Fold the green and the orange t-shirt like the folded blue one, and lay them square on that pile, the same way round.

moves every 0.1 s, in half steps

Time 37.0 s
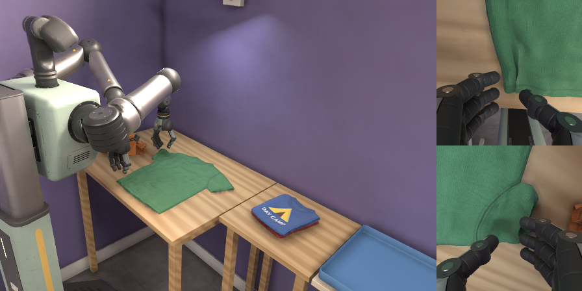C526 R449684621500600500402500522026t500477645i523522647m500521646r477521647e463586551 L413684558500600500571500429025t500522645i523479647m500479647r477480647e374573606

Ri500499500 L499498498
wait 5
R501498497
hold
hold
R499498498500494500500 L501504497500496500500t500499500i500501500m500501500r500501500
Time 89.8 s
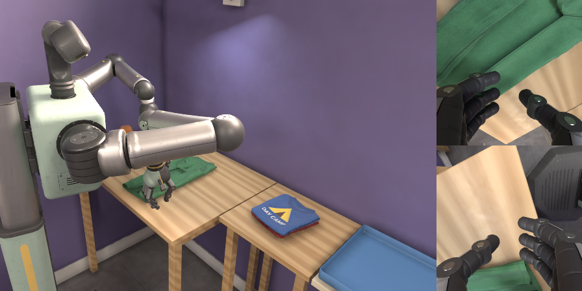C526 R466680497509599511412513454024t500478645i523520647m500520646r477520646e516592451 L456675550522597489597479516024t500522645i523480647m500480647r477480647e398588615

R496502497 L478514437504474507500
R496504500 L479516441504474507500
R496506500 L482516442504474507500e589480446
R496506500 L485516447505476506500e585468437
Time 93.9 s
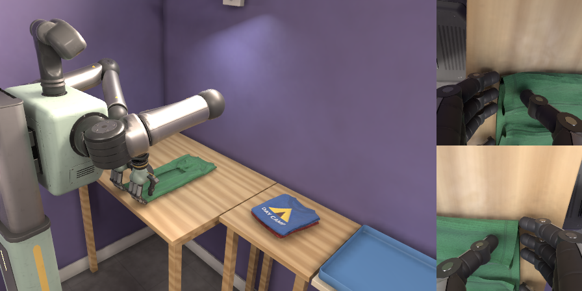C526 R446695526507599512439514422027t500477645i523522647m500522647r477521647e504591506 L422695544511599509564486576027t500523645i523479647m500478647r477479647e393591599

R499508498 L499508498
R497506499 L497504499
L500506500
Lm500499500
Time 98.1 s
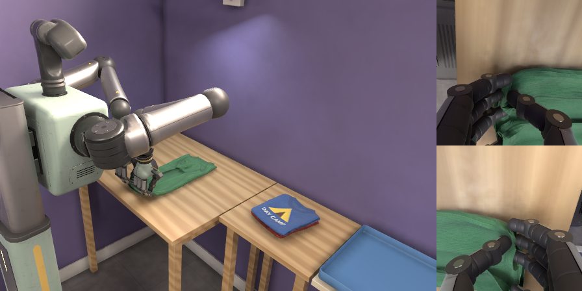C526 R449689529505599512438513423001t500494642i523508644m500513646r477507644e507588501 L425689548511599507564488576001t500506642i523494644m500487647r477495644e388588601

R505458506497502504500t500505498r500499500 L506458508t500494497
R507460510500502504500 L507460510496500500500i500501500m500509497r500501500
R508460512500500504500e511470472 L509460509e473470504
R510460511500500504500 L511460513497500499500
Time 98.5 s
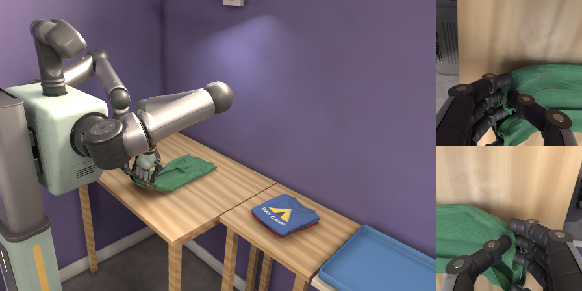C526 R451681532502599512437510423001t500494642i523508644m500513646r477506644e509582496 L427681550511599504564490576001t500506642i523495644m500487647r477496644e382582602

R513458513499502503500 L514458515496500500500i500501500
R515456517499502503500t500506498m500493498 L516456519t500493497
R518454522500500504500 L518456522496500500500
R519458524500500504500i500498500 L518456522496500500500r500501500
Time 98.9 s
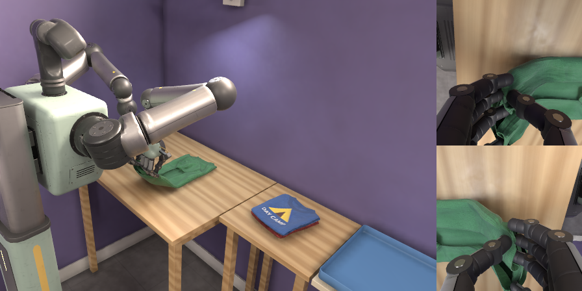C526 R454671536498599511436508424001t500494642i523508644m500513646r477506644e511576489 L431671555511599501564493577000t500505642i523496644m500487647r477496644e376577603

R521460525m500492498r500499500 L521458523496500500500
R522460527499502503500 L522460527
R522464527500500504500t500506497 L523466529497500499500i500501500m500510497
R525470528500500504500i500498499m500491497r500499500 L523470529497500499500
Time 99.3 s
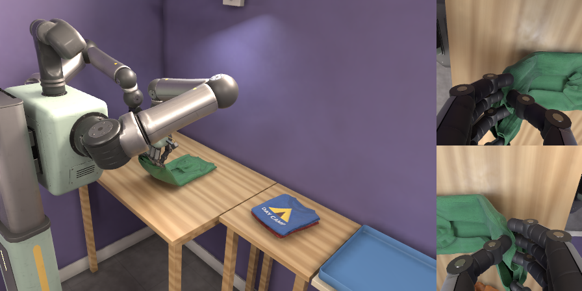C526 R459663542496599511436506424001t500494642i523507645m500513647r477505644e512573485 L436663561511599498564494577000t500505642i523496644m500487647r477497644e371573604

R529474530t500507497 L527472531496500500500e490488498
R530474534499500503500r500499500 L530474537t500493497r500501500
R533476539500500504500e498490496 L534478541497500499500
R538478546i500498500 L536480545496500500500
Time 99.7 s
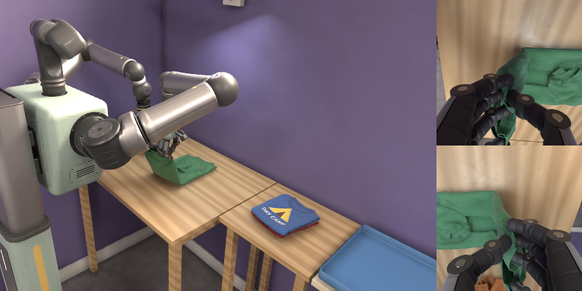C526 R466658550493599511435503424001t500494643i523507644m500513647r477504644e512571483 L443658569511599495564497577000t500505642i523497644m500487647r477497644e369571603

R541480546499500503500 L538480546e510480488
R538480544499500503500 L538480546497500499500i500501500m500511496e513470482
R535482538499500503500i500498499r500499500 L535482543497500499500
R530486534e486488516 L530486537
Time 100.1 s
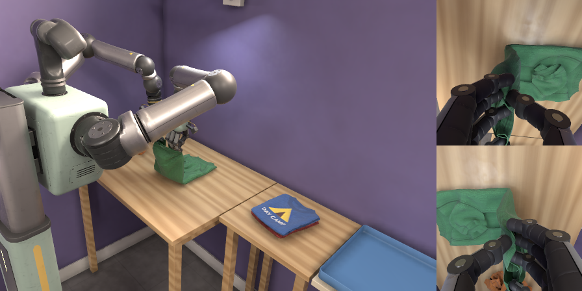C526 R474654560490599509435500424001t500494643i523506645m500513647r477504644e510570486 L451654579511599492564499577000t500505643i523497644m500487647r477497644e371567601

R522490527e484482513 L521490525
R513492516e488484508 L513492516500500500500
R505496506e494492505 L505494506
L500498500
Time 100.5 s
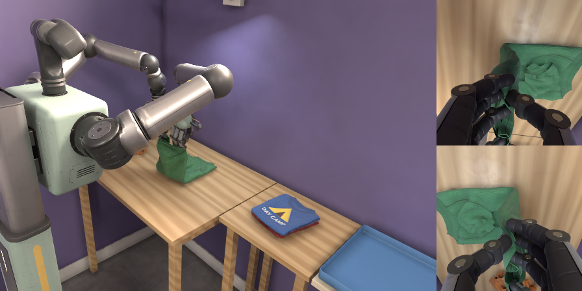C526 R477653563490599509435501424001t500494643i523506644m500513647r477504644e508567487 L454653582511599492564500577000t500505643i523497644m500487647r477497644e374567600

R499498498501500502500 L499500498500500500500
hold
hold
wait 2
R496498497 L496498497
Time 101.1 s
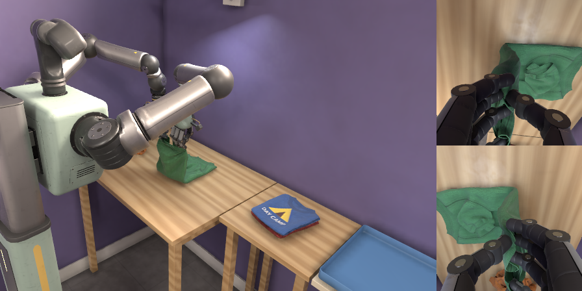C526 R477653563489599510435500424001t500494643i523506644m500513647r477504644e508567487 L454653582511599491564500577000t500505643i523497644m500487647r477497644e374567600

R495500498 L495498498
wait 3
R499498498
hold
R500498500 L500500500
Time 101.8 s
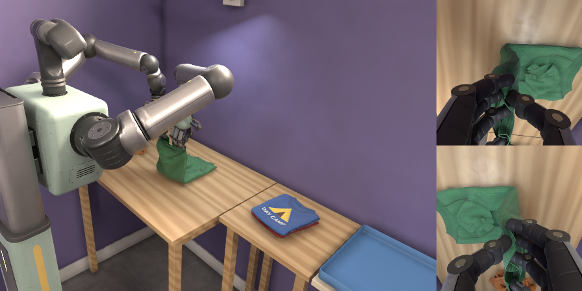C526 R477653563489599510435500424001t500494643i523506644m500513647r477504644e508567487 L453653582511599491564500577000t500505643i523497644m500487647r477497644e373567600

R504498503 L502500504
R509500509 L507502510
R515504517 L514504520
R523506524 L521506528
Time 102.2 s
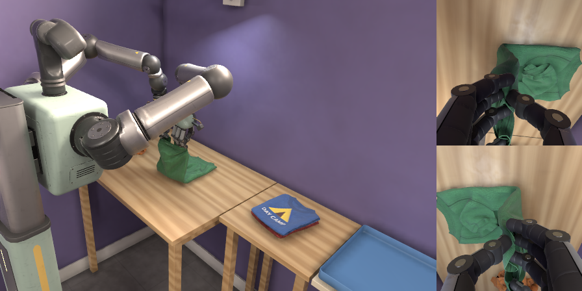C526 R479654565489599510435500424001t500494643i523506644m500513647r477504644e507567489 L455654585511599491564500577000t500505643i523497644m500487647r477497644e375568600

R529508530 L525508532
R534510537 L528510538
R535512538 L530512541
R534512537 L530512541
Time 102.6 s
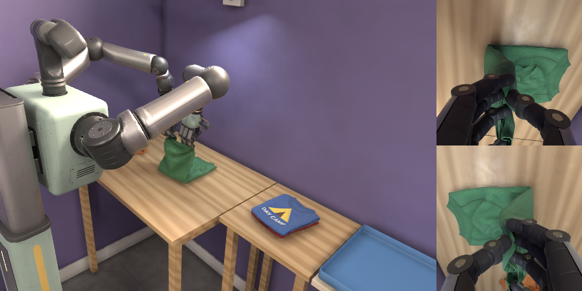C526 R486656573489599509435500424001t500494643i523506644m500513647r477504644e505570494 L462656594511599491564500577000t500505643i523497644m500487647r477497644e380570599

R530510534501498497500 L528512538
R529512530 L526512534
R526514529 L524514530
R524518526 L521518528
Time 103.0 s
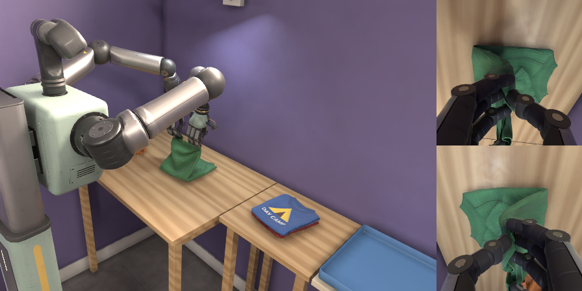C526 R492659581489599509436500423001t500494643i523506644m500513647r477504644e501572501 L468660602511599491564500577000t500505643i523497644m500487647r477497644e387573597

R523520524 L520522526
R521524525 L520524526
R523526524 L520526526
R521528523 L519528524
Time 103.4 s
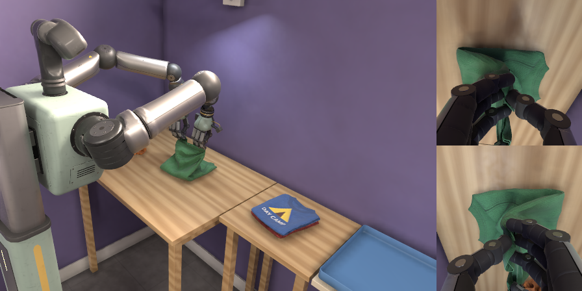C526 R497665587489599509436500423001t500494643i523506644m500513647r477504644e499577506 L473665608511599491564500577000t500505643i523497644m500487647r477497644e393577595

R520530521 L518532522
R517532521t500507497 L517532521
R516530519 L514530520
R514530515m500490497 L513528516502500499500
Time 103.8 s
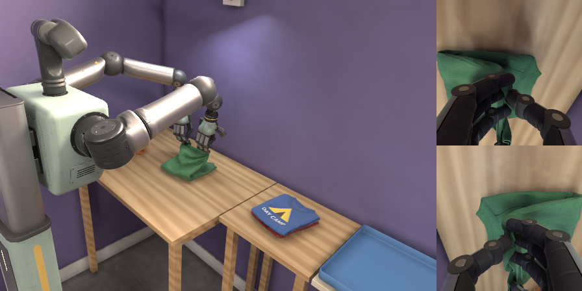C526 R502672592489599509436500423001t500494643i523506644m500513647r477504644e495583512 L477672613511599491564500577000t500505643i523497644m500487647r477497644e399583593

R512530514 L512530514
R512532514i500498500 L512532514
R512534514 L512536514
R511536513t500508496 L511536513
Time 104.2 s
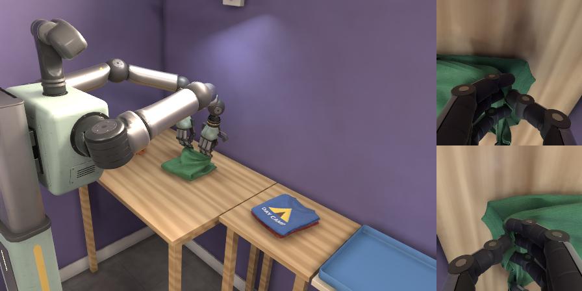C526 R505680596489599509436500423001t500494643i523505645m500513647r477504644e491589517 L480680617511599491564500577000t500505643i523497644m500487647r477497644e405589590

R510534511i500498499r500499500 L507536510
R506530508 L506530508
R504522504 L504520507
R503514501 L503512501
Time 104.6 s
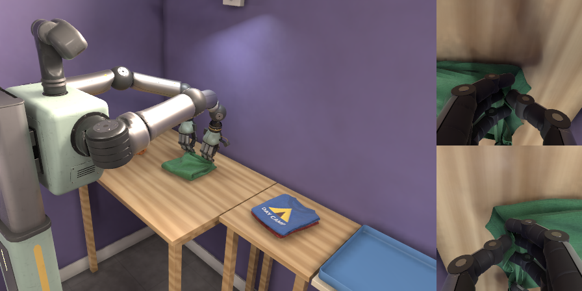C526 R507687599489599509436500424001t500494643i523505645m500513647r477503644e487596521 L482687619511599491564500577000t500505643i523497644m500487647r477497644e409596587

L499506498
R498500496
hold
hold
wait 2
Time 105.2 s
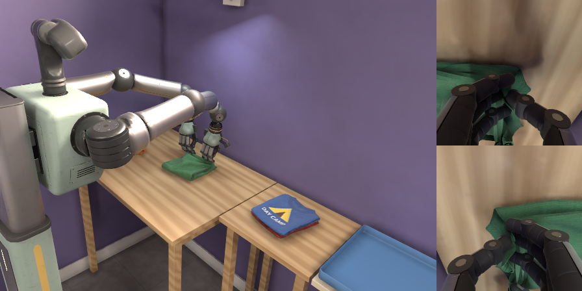C526 R507688599489599510436500424001t500494643i523505645m500513647r477503644e487596522 L482688620511599491564500577000t500505643i523497644m500487647r477497644e410597587

L494498496
R497498495
L495498498
hold
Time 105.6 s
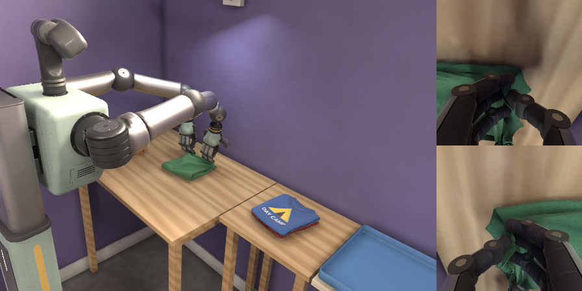C526 R507688599489599510436500424001t500494643i523505645m500513647r477503644e487596521 L482688620511599491564500577000t500505643i523497644m500487647r477497644e409596587

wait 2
R500500496 L496500497t500493497
R500504496 L497504499500502500500
R498508496 L499506503
R498508496 L502508504r500501500
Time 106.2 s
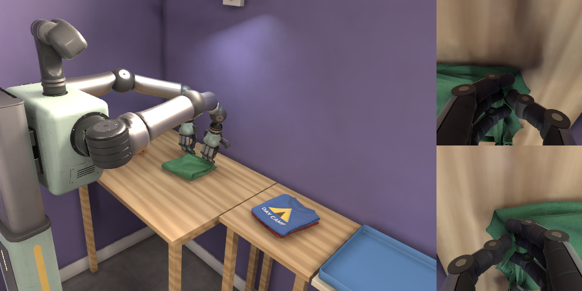C526 R508689599489599510436500424001t500494643i523505644m500513647r477503644e487597522 L482689620511599491565500576000t500505643i523497644m500487648r477497644e410598586

R498506496 L501508502t500492497
R498506496 L498506501
hold
Lt500492496i500501500m500512496
